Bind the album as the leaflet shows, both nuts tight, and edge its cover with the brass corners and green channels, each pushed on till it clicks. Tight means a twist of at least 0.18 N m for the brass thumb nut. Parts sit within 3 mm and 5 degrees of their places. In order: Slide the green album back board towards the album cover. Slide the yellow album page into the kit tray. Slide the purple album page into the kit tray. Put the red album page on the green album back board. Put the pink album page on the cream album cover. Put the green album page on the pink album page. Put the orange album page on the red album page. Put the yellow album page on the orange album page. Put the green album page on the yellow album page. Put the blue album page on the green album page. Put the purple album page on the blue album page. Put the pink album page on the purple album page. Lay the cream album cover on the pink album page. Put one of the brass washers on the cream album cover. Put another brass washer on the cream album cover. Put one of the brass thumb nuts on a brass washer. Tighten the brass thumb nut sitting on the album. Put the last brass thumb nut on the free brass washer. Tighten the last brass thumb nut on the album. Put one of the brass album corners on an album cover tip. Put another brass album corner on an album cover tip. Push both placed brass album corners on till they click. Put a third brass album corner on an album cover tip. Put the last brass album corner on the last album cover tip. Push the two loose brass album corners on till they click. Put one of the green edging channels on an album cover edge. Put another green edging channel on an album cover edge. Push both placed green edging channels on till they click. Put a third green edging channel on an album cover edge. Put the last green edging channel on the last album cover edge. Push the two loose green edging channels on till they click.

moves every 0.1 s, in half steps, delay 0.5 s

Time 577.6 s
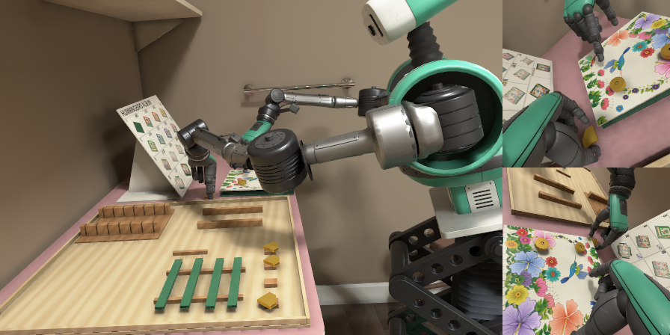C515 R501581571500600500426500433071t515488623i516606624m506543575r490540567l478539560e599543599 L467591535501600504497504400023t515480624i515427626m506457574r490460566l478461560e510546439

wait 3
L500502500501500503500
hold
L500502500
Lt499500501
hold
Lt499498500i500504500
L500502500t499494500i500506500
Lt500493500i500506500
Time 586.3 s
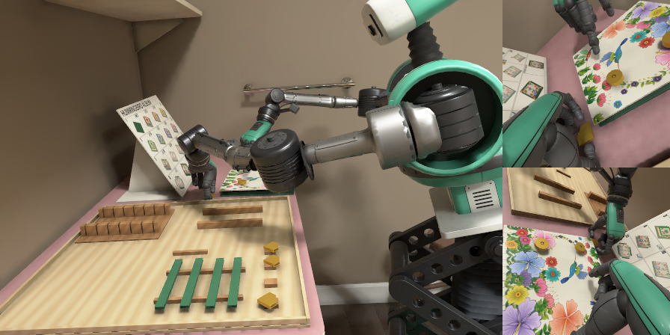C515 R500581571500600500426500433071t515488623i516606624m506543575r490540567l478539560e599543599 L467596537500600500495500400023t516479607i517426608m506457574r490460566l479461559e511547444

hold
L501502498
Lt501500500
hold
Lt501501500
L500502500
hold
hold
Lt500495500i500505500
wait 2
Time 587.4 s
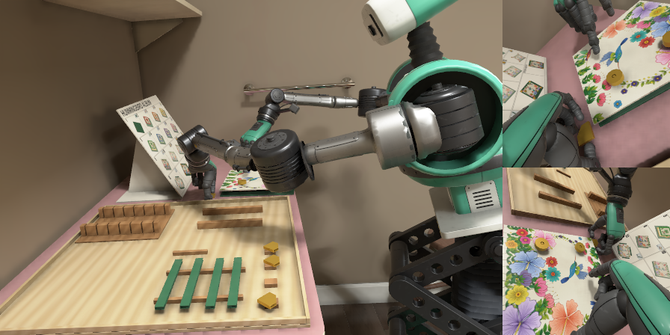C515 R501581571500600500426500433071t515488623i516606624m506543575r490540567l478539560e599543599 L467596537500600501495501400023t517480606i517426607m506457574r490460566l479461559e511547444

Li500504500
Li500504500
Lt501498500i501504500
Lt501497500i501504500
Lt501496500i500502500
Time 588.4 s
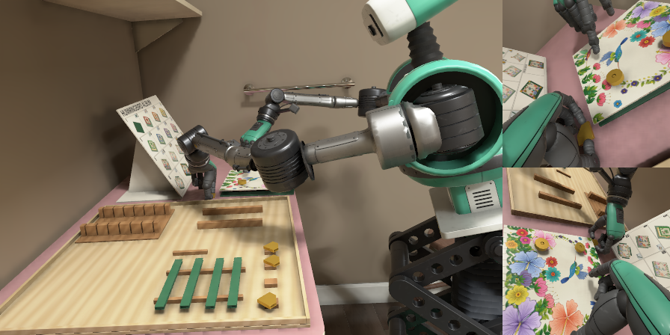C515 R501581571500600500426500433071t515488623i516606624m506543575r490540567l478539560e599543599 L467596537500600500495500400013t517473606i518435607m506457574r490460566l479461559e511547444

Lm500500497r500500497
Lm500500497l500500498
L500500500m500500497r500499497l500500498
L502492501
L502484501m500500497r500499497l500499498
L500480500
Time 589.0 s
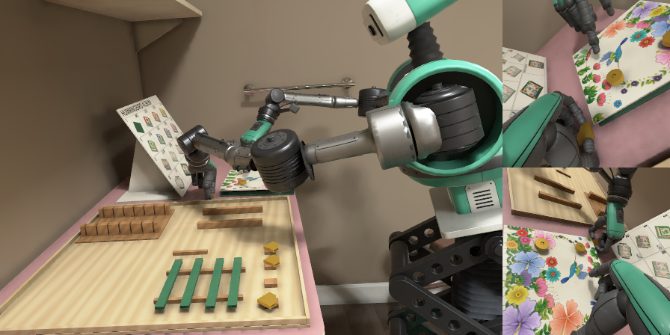C515 R501581571500600500426500433071t515488623i516606624m506543575r490540567l478539560e599543599 L467596537500600500495500400012t517473606i518435607m506457570r490460563l479461556e511547444

L500480500t501496498i501505498m500499498r500499498
L500480500
L500480500t501495498m500499498r500499499l500499499
L500480500
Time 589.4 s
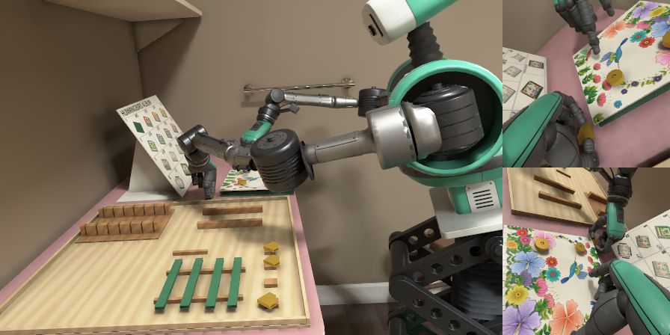C515 R500581571500600500426500433071t515488623i516606624m506543575r490540567l478539560e599543599 L467595537500600500495500400011t517472607i518436607m506457566r490459559l479460553e511546443

L501482498
hold
hold
hold
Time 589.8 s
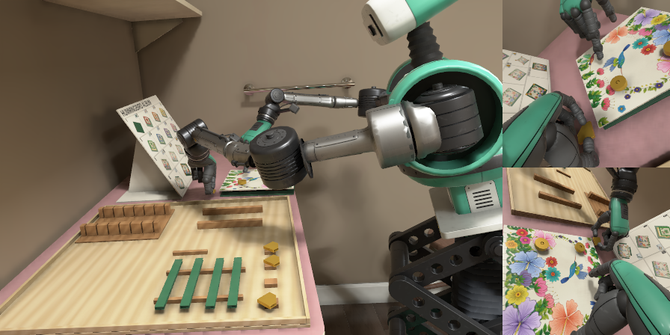C515 R500581571500600500426500433071t515488623i516606624m506543575r490540567l478539560e599543599 L467592537500600500495500400011t518471606i518436608m506456564r490458557l478459552e511545443

L508500475r500499499
L516498448498498499500
L517498432
L517498432500498500500
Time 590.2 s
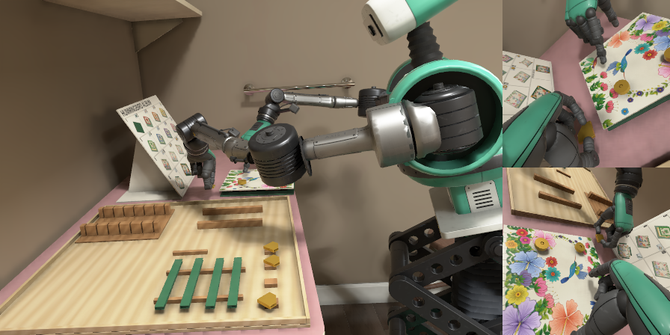C515 R501581571500600500426500433071t515488623i516606624m506543575r490540567l478539560e599543599 L467588536500600500495500400011t518471606i518436608m506455563r490458557l478458551e510544443

L518500435e499506422
L518498436501498498500
L518498436499498497500
L518500436498498499500
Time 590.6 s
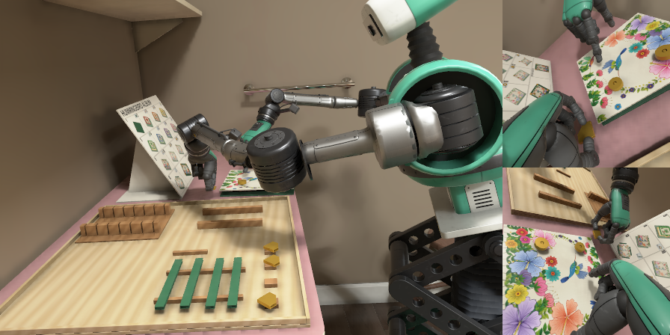C515 R500581571500600500426500433071t515488623i516606624m506543575r490540567l478539560e599543599 L469588530500600500496500400011t518471606i518436608m506455563r490457556l478458551e509546432

L516498436500498500500
L516500436501498498500
L515506444499498497500
L514510456498498499500
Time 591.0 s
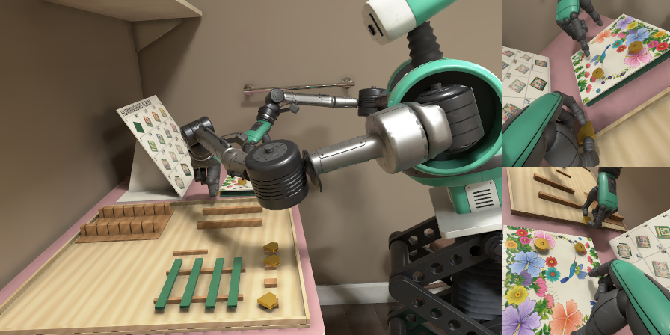C515 R500581571500600500426500433071t515488623i516606624m506543575r490540567l478539560e599543599 L471588518499600501498501400011t518471606i518436608m506455563r490457556l478458551e509547419

L507506477
L502502492
hold
L500500500
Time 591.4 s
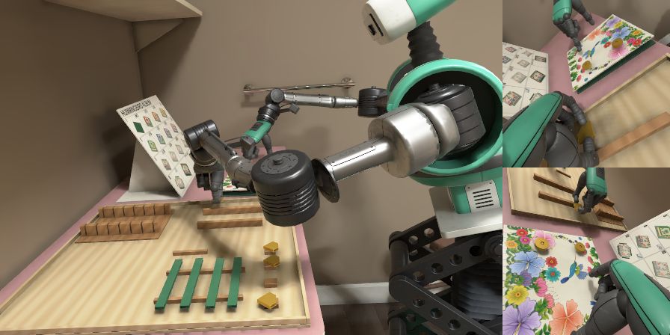C515 R500581571500600500426500433071t515488623i516606624m506543575r490540567l478539560e599543599 L475588502499600501500501400011t518471606i518436608m506455563r490457556l478458551e512549402

hold
L500502500
L501504498
L501506498
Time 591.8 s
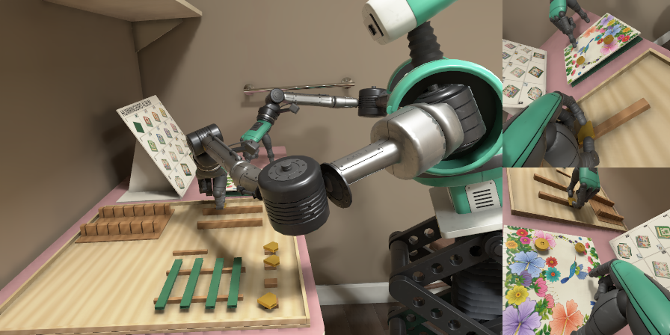C515 R501581571500600500426500433071t515488623i516606624m506543575r490540567l478539560e599543599 L476589498499600500500500400011t518471606i518436608m506455563r490457556l478458551e513549399

L501508498
hold
hold
L500500500
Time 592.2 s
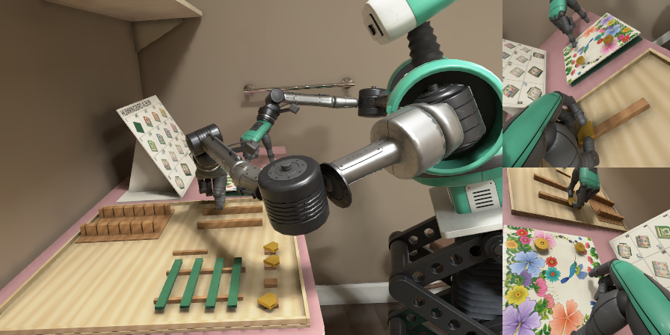C515 R501581571500600500426500433071t515488623i516606624m506543575r490540567l478539560e599543599 L476590498500600500500500400011t518471606i518436608m506455563r490457556l478458551e513549399

hold
hold
hold
L500500500
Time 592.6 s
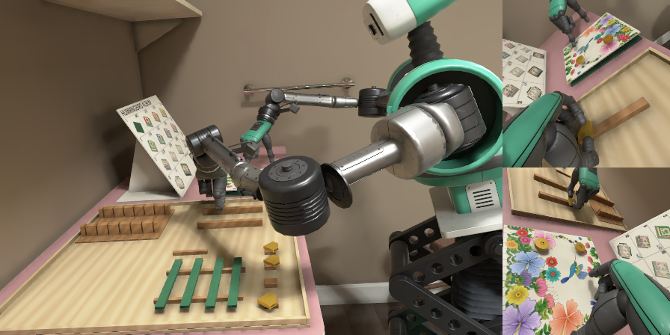C515 R501581571500600500426500433071t515488623i516606624m506543575r490540567l478539560e599543599 L476590498499600500500500400010t518471606i518435608m506455563r490457556l478458551e513549399

hold
hold
hold
hold
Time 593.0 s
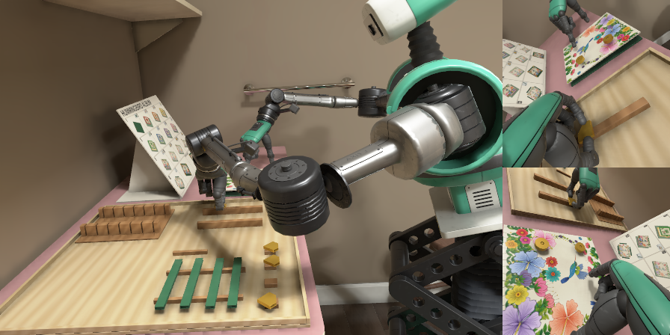C515 R500581571500600500426500433071t515488623i516606624m506543575r490540567l478539560e599543599 L476590498500600500500500400010t518471606i518435608m506455563r490457556l478458551e513549399

Lt500498499i500504498m500500501r500500501
Lt499504501i499498499m500501505r500500503l500501501
Lt498509501i498492499m500500506r500502508l500501504
Lt498510502i498490500m500502508r500502508l501502507
Lt500507501i499490500m500500507
Lt500503499i499493500r500501503
Ll500500502
Lm500500501
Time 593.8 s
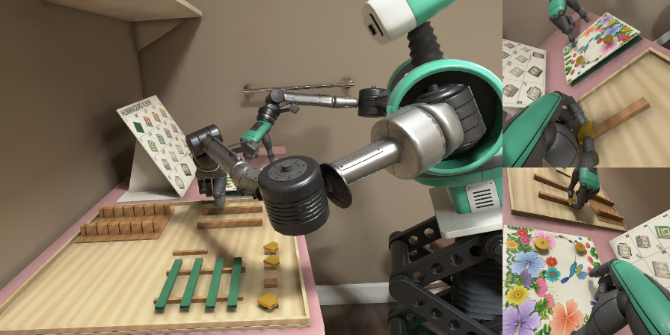C515 R501581571500600500426500433071t515488623i516606624m506543575r490540567l478539560e599543599 L476590498500600500500500400011t518471606i518435608m506456564r490457557l478459552e513549400

hold
Li500501500
hold
Li500502500
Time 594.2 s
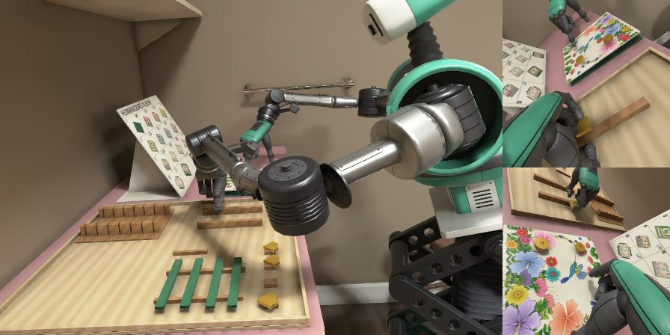C515 R500581571500600500426500433071t515488623i516606624m506543575r490540567l478539560e599543599 L476590498500600500500500400027t516481607i516423607m506456573r490460565l479461558e513549400

Li500502500
Li500502500
Li500502500
hold
hold
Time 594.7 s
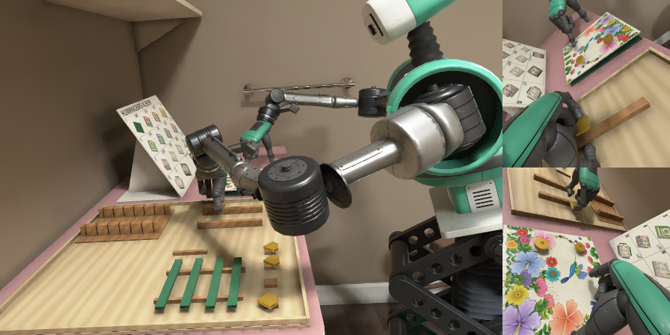C515 R500581571500600500426500433071t515488623i516606624m506543575r490540567l478539560e599543599 L476590498500600500500500400027t516481606i516422608m506456574r490460566l479461559e513549400

L500496500
L502486501502504501500
L503474503503508499500
L505464506504518499500
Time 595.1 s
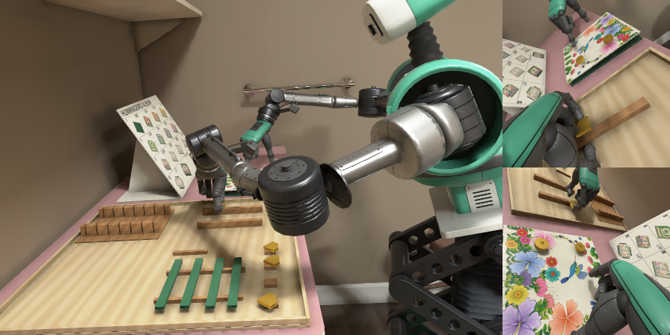C515 R500581571500600500426500433071t515488623i516606624m506543575r490540567l478539560e599543599 L476590498500600500500500400026t516481606i516425608m506456574r490460566l479461559e513549400

L507462511506524500500
L505474510504518499500
hold
hold
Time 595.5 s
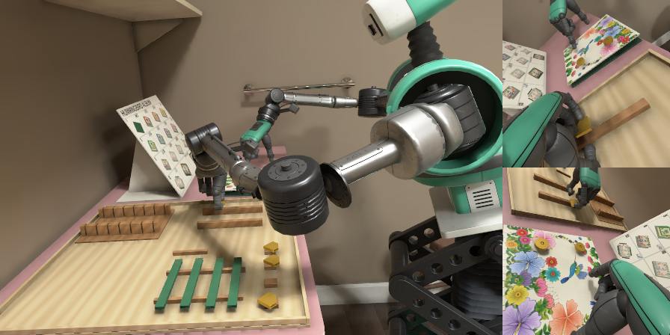C515 R500581571500600500426500433071t515488623i516606624m506543575r490540567l478539560e599543599 L476587498500600501498501400025t516481606i516425608m506456574r490460566l479461559e513549400

hold
hold
Li500499500
Lt501502504i499496505
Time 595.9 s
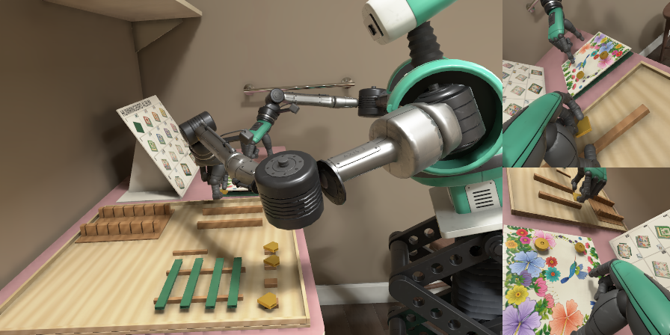C515 R501581571500600500426500433071t515488623i516606624m506543575r490540567l478539560e599543599 L477582500500600504486504401025t516481606i516425608m506456574r490460566l479461559e512548402

Lt503509512i498487514
Lt500519517i498477516
Lt497526512i500475509
Lt498521505i501485502
Li501494499
Lt500505499
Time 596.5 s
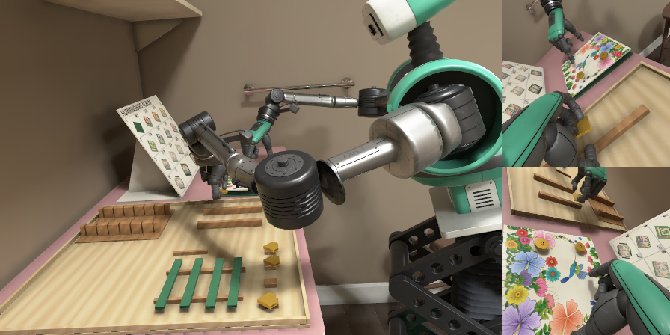C515 R500581571500600500426500433071t515488623i516606624m506543575r490540567l478539560e599543599 L477582500501600504486504401027t516482607i516424609m506456574r490460566l479461559e512548402

hold
Lt499501500
hold
hold
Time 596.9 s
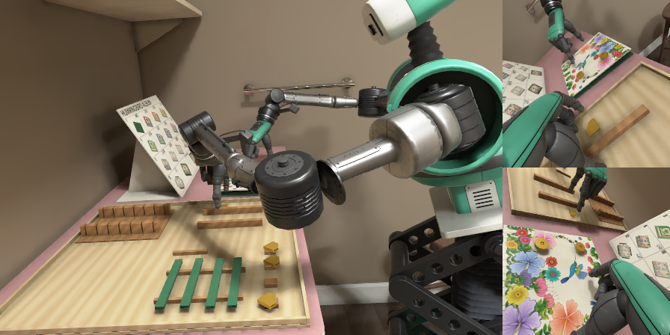C515 R500581571500600500426500433071t515488623i516606624m506543575r490540567l478539560e599543599 L477582500501600504486504401068t516509623i515395624m506456574r490460566l479461559e512548402

hold
hold
hold
hold
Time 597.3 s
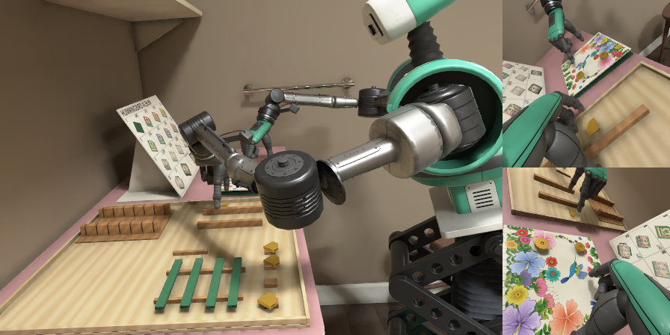C515 R500581571500600500426500433071t515488623i516606624m506543575r490540567l478539560e599543599 L477582500501600504486504401072t515512623i515395623m506456574r490460566l479461559e512548402

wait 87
L499500502500484500500t500498501i500509502
L499502504500468500500t500492501i500515502
L501502504500462500500t500489501i500517495
L501502504501462498500t500488501i500513491
L501502504498462499500t500490497i501512483
L501502504498462499500t500489491i501511488
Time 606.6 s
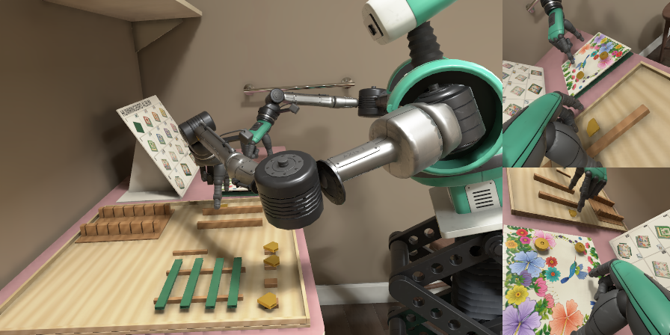C515 R500581571500600500426500433071t515488623i516606624m506543575r490540567l478539560e599543599 L477582500501600504486504401071t515512623i515395623m506456574r490460566l479461559e512548402

L501502504500462500500t501488484i501505493
L501504504500462500500t501490485i501503498e499492496
L499502504500462500500t500492492
L499500504500462500500t499500503i501505499m500500499r500500499l500500499
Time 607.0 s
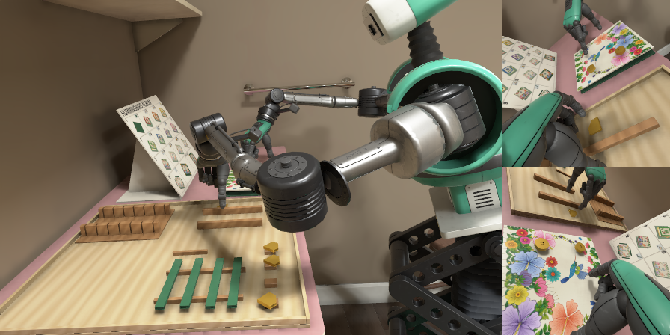C515 R501581571500600500426500433071t515488623i516606624m506543575r490540567l478539560e599543599 L477583501500600503515503401048t515500625i515416618m506456574r490460566l479461559e513548399

L501502504498462499500t499500500i500501500m500500501r500500501l500501500
L501502504499462497500t500498497m500500501
L498502506500462500500t501498495m500500501r500500501
L500502506500462500500t501498498
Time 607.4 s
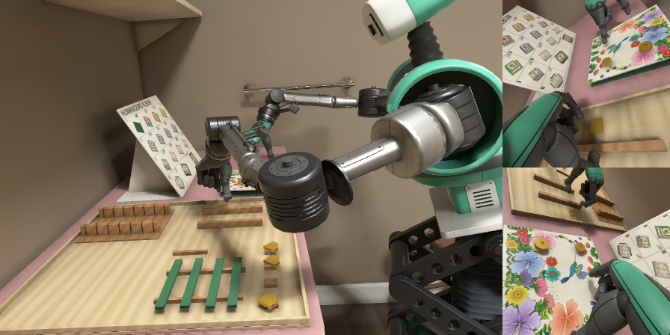C515 R500581571500600500426500433071t515488623i516606624m506543575r490540567l478539560e599543599 L477583502500600503539502408031t516486610i516424608m506456574r490460566l479461559e513547398

L501502504498462499500t501498499
L501502504498462499500t500498500
L498502506498462499500
L498502506498462499500
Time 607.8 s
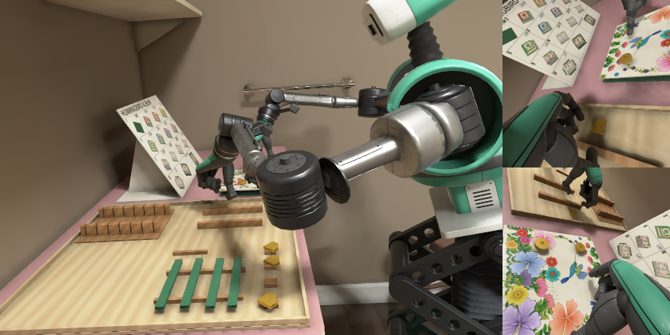C515 R500581571500600500426500433071t515488623i516606624m506543575r490540567l478539560e599543599 L477584503500600502563502422027t516483609i517426608m506456575r490460566l478461559e512547399

L499502504498462499500e492498531
L499502504500462500500
L500502506500464500500
L501504504498464499500
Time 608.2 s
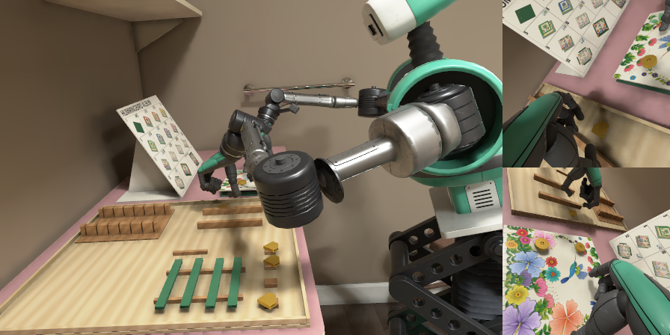C515 R500581571500600500426500433071t515488623i516606624m506543575r490540567l478539560e599543599 L477584504500600501584501446024t516480606i517426608m506456575r490460566l478461559e511548406

L499504504498462499500
L499502504498464499500
L499500504498478499500
hold
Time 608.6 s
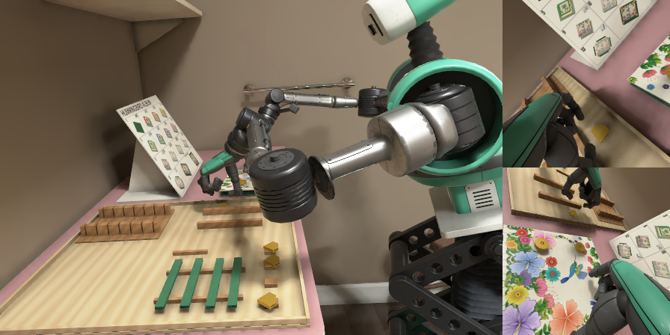C515 R500581571500600500426500433071t515488623i516606624m506543575r490540567l478539560e599543599 L476585505500600501595501469024t516480606i517426608m506456575r490460566l478461559e510548411

hold
L503500499500500500500
hold
L500502500
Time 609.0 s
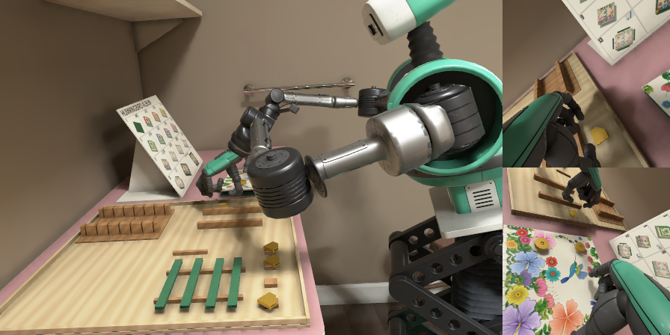C515 R500581571500600500426500433071t515488623i516606624m506543575r490540567l478539560e599543599 L476586506500600500600500496024t516480606i517426608m506456575r490460566l478461559e509550419

L498514499
L498530499e501506496
L498536499
L497530501
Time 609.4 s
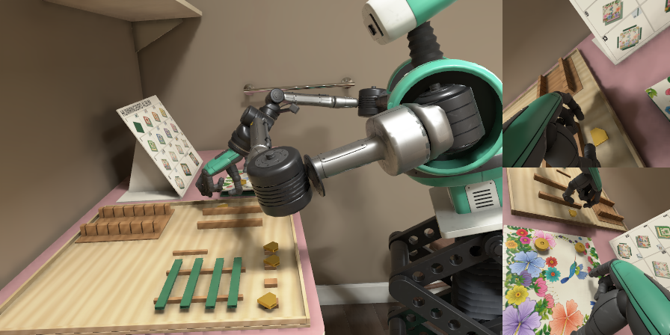C515 R500581571500600500426500433071t515488623i516606624m506543575r490540567l478539560e599543599 L476586506500600500600500499024t516480606i517426608m506456575r490460566l478461559e509550420

L500520500
L500512500
L500506500
hold
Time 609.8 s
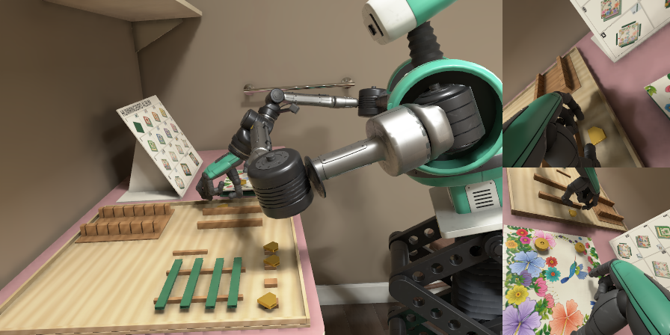C515 R501581571500600500426500433071t515488623i516606624m506543575r490540567l478539560e599543599 L476590506500600500600500499024t516480606i517426608m506456575r490460566l478461559e510551420

hold
L504500501
hold
hold
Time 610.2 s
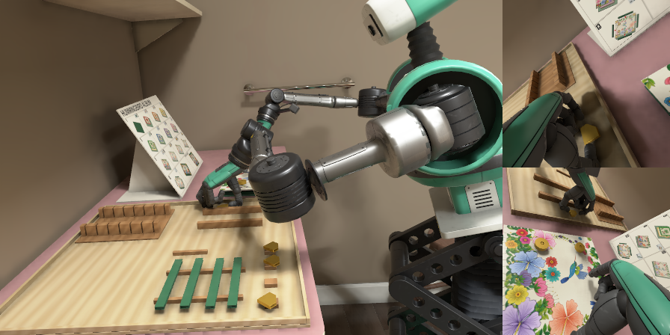C515 R501581571500600500426500433071t515488623i516606624m506543575r490540567l478539560e599543599 L475594506500600500600500499024t516480606i517426607m506456575r490460566l478461559e510553419

hold
Lt500496500i500505500
hold
hold
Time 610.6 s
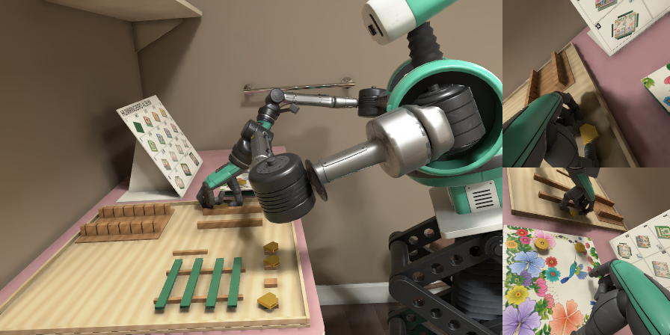C515 R501581571500600500426500433071t515488623i516606624m506543575r490540567l478539560e599543599 L476594506500600500600500499024t516480606i517426607m506456575r490460566l478461559e510553420

Li501505500
Lt501498500
Lt501498500i501504501
Lt501497500i500504501
L500500500t500496500i500505500
Lt500500499i500501500
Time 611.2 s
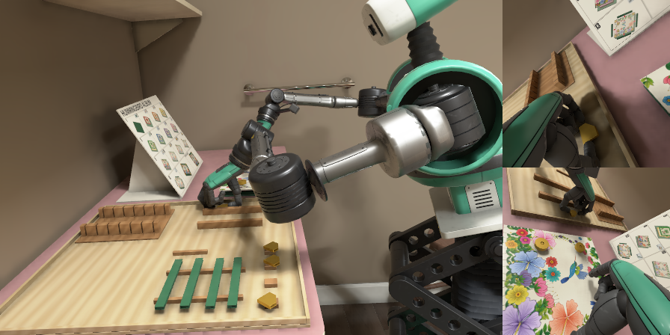C515 R500581571500600500426500433071t515488623i516606624m506543575r490540567l478539560e599543599 L476594506500600500600500499018t516477606i517430607m506456575r490460566l478461559e510553420

L502502501t500498499i501502499m500500498r500499498l501499499
Li501503498m500500497r500500497l501499497
Lt500496499i500504498m500500497
Lm500500497r500500497l500500497
Lm500500497r500500497l500500498
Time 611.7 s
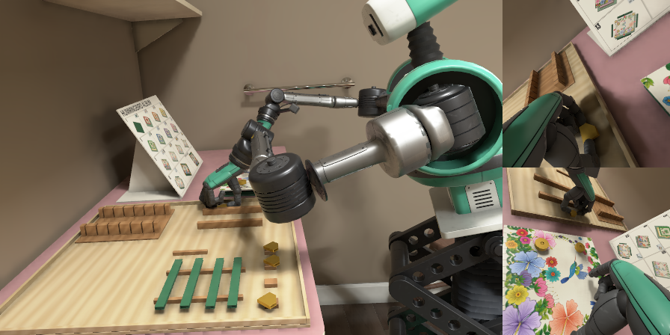C515 R501581571500600500426500433071t515488623i516606624m506543575r490540567l478539560e599543599 L476594506500600500600500499013t517474606i518435608m506456574r490460566l479461559e510553420

Lm500500497l500500498
Lm500500497r500500497l500499498
hold
L498498499m500500497r500499498l500499498
L498490499
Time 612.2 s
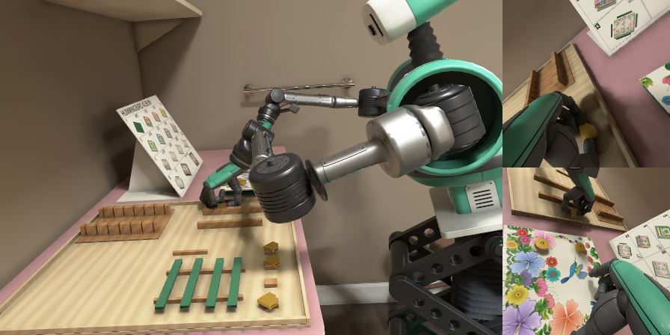C515 R501581571500600500426500433071t515488623i516606624m506543575r490540567l478539560e599543599 L476594506500600500600500499012t517473606i518435607m506456570r490460562l479460556e510553420

L500484500
L500480500t500497498i501505499m500499498r499499499
L501480496500502500500
L502482488500504500500t500497499r499499499
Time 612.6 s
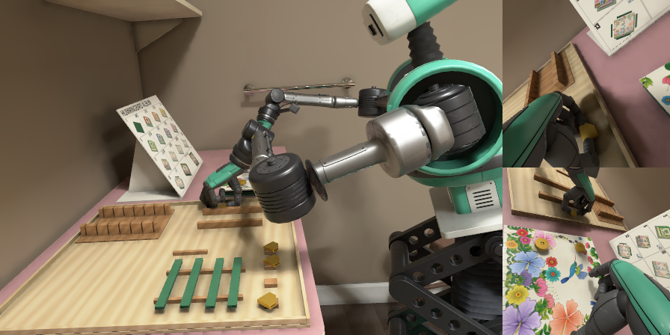C515 R501581571500600500426500433071t515488623i516606624m506543575r490540567l478539560e599543599 L476594506500600500600500499012t517473607i518435607m506456567r491460559l479459553e510553420

L501488477500506500500t500497500i500502500r500499499
L501496469500508500500t500500502i499500502m500501510r500501508l500502507
L501500477t500497502i500503502
Lt500496501i500504501
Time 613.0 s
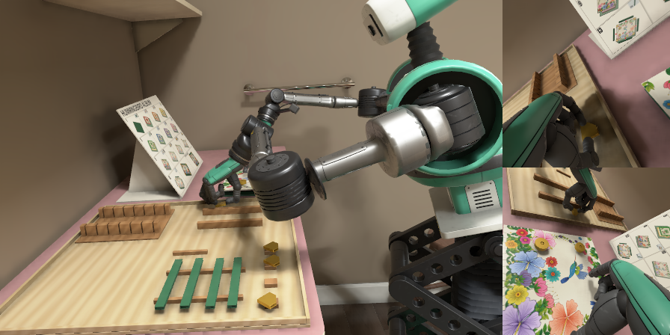C515 R500581571500600500426500433071t515488623i516606624m506543575r490540567l478539560e599543599 L476590506500600500600500499007t517470605i518440606m506456564r490459558l478459553e510551419

Li500505500
Lt500496500i501505500
Lt500497500i501505500l501500500
Lt500501500i500499500
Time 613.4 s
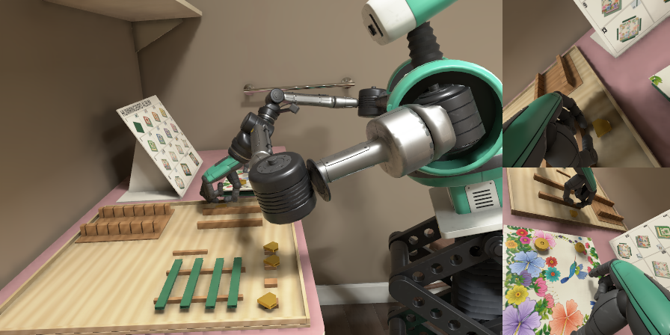C515 R500581571500600500426500433071t515488623i516606624m506543575r490540567l478539560e599543599 L476589501500600500600500494005t517468606i518441607m506457569r490459562l478461556e510551415

L499498504t500507499i498489499
L498498512500498500500t500513500i498483500
L497500516500496500500t499515500i498482499
L497500518
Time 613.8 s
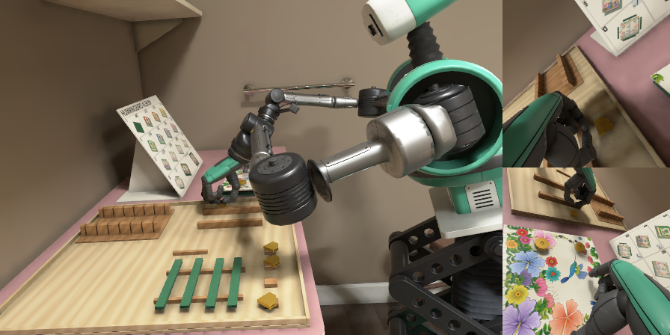C515 R500581571500600500426500433071t515488623i516606624m506543575r490540567l478539560e599543599 L476589501500600500600500494000t517463607i519447608m506457574r490459566l478461560e510551414

L495500517500496500500i499494500
L497500516
L499500510
L499498504
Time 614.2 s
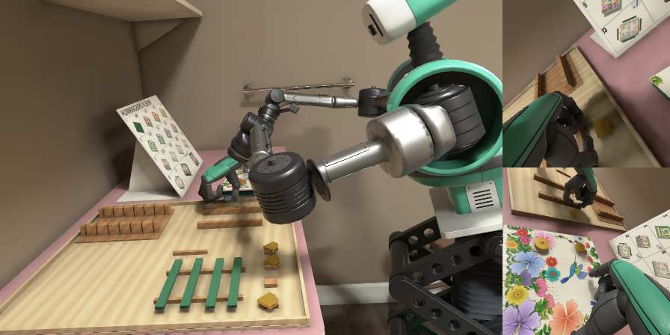C515 R500581571500600500426500433071t515488623i516606624m506543575r490540567l478539560e599543599 L476589503500600500600500496015t517474607i517432608m506456574r490459566l479461560e510551416

hold
hold
L500514500
L500528500
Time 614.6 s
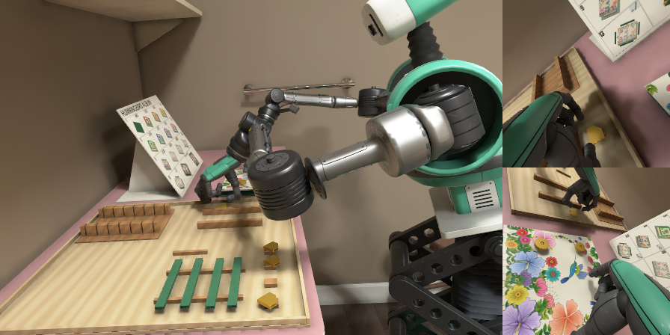C515 R500581571500600500426500433071t515488623i516606624m506543575r490540567l478539560e599543599 L475589506500600500600500497024t516480606i516426608m506456574r490459566l479461560e510551419

L500526500
L500514500
L502508501
L502508501
hold
